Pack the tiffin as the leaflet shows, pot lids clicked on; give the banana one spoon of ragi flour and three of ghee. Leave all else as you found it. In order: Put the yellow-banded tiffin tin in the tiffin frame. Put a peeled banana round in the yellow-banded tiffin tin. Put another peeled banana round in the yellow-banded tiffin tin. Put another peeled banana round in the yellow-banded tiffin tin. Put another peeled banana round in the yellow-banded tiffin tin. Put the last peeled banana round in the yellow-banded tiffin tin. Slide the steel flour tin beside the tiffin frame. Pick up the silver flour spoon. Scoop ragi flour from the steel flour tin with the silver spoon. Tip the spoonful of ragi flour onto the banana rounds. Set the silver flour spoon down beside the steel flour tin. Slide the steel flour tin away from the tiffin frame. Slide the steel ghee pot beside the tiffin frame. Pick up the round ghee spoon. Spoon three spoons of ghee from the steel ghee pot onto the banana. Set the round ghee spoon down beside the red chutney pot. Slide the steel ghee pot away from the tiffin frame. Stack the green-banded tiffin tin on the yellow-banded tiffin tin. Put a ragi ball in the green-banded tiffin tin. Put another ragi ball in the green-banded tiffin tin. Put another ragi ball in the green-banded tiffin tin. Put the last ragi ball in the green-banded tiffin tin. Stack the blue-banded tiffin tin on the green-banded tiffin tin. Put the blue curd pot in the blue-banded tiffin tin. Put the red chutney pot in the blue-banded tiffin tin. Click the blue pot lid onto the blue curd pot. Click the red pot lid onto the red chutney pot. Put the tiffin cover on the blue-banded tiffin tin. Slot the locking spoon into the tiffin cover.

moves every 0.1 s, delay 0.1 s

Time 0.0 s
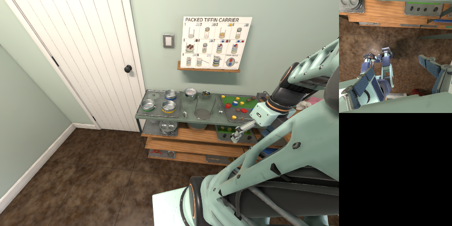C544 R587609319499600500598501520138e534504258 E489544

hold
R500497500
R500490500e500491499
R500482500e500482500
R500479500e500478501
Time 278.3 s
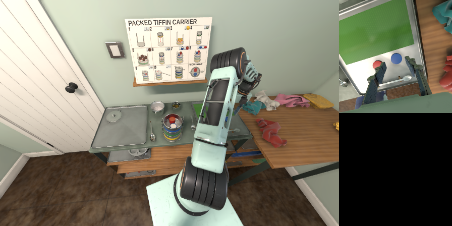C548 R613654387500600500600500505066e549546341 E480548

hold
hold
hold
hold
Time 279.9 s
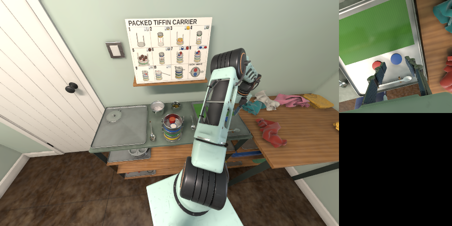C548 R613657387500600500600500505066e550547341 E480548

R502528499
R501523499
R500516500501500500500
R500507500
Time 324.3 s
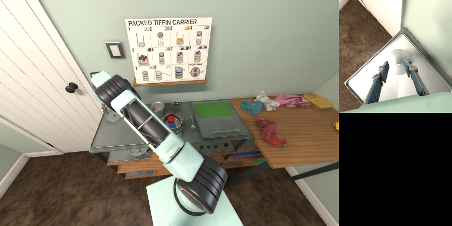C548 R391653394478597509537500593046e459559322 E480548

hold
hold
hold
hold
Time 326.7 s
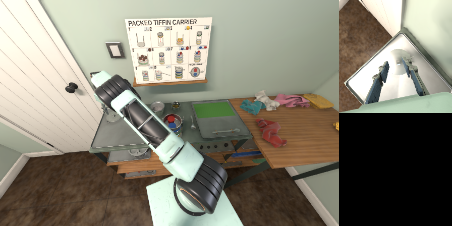C548 R391653394478597509537500593046e459559322 E480548

hold
hold
hold
hold
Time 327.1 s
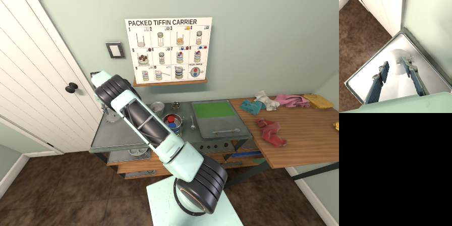C548 R391653394478597509537500593046e459559322 E480548

hold
R501501500
R504506501500501500500
R507513502500502500500
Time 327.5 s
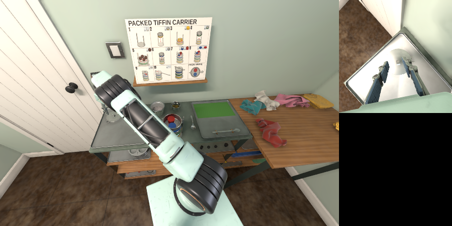C548 R392653394478597509537500593046e459559322 E480548

R506522502500503500500
R505527502
R502523501
R501515500
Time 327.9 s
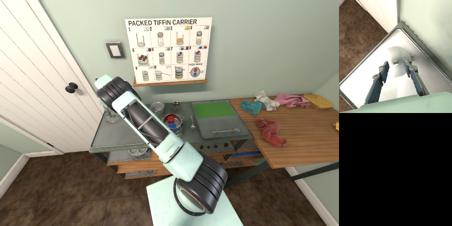C548 R394663395478597510540500592046e459562323 E480548

R500508500
hold
hold
R500499500500500500461
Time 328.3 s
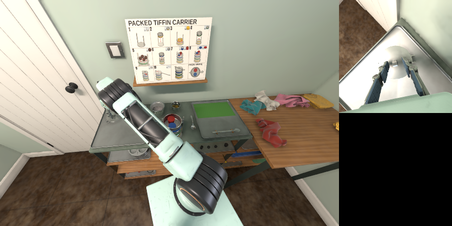C548 R394666395478597510540500592046e458564324 E480548

hold
hold
hold
hold
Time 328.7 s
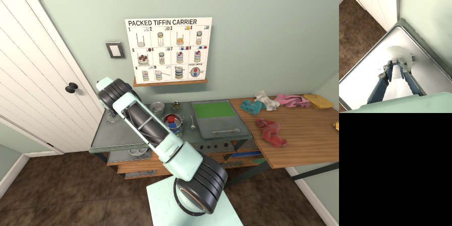C548 R394666395478597510540500592014e458564324 E480548

hold
hold
hold
R501498500
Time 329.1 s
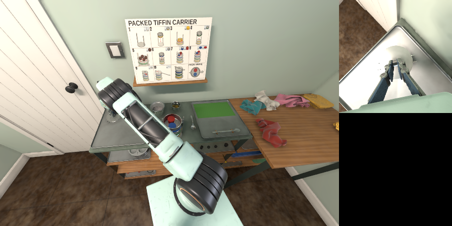C548 R394666395478597510540500592013e458564324 E480548

R503490499500501500500
R508480498500503500500
R522476493500507500500e505467485
R535477488500512500500
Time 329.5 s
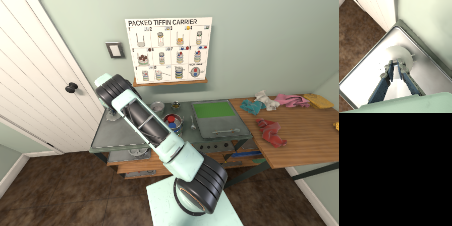C548 R397660394478597511543500590013e459559323 E480548

R542477486500514500500
R544478486499515499500
R543480486499515499500
R542480486499515499500
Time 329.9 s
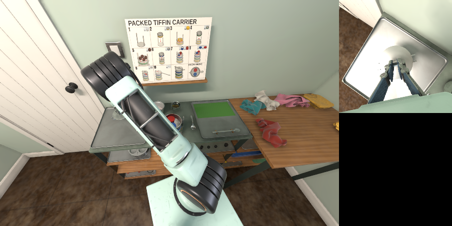C548 R415650388480597515561500579013e465540313 E480548

R543479486499515499500
R544478487499515499500
R544478487499515499500
R544479486499514498500
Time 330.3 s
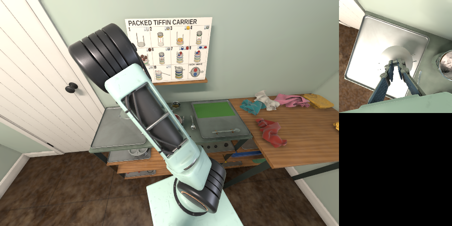C548 R434641382483597519578501563013e474526304 E480548

R544479486500514498500
R544479487500515499500e518480475
R544479487499515499500
R544479486499515499500
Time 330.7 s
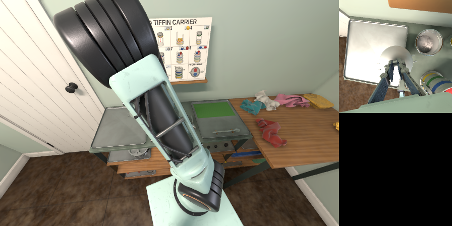C548 R454632376488597522589501545013e483516293 E480548

R544478487500515499500
R544478487500516499500
R542479488500515499500
R539480489500513499500
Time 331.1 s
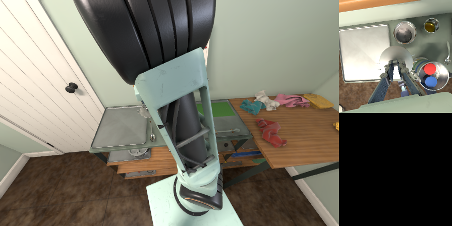C548 R473624369493597524597501523013e496508283 E480548

R531484492500510499500
R521489495500507499500
R510495498500504498500
R503498500
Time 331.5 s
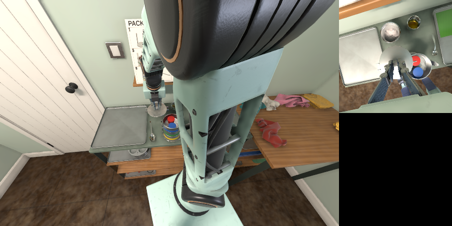C548 R484618365497597524599500510013e510504278 E480548

hold
hold
hold
hold
